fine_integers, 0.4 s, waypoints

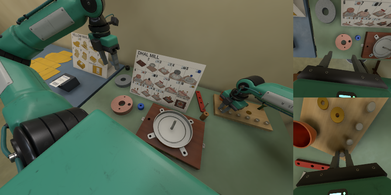R 652 -158 40, 0 1 -100, -64 -77 -1, 18. L 367 409 303, 0 0 -100, 0 -100 0, 65. Base. Camera 119 44 549, 54 36 -76, 56 -83 0
65244,-15774,3964,-29442,10730,-13,1849,36674,40889,30266,-31404,-7,23,6487,0,0,0

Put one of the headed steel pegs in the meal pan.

63715,-15353,7514,-29812,9705,10,0,36666,40898,30265,-31404,-6,18,6487,9,4,4
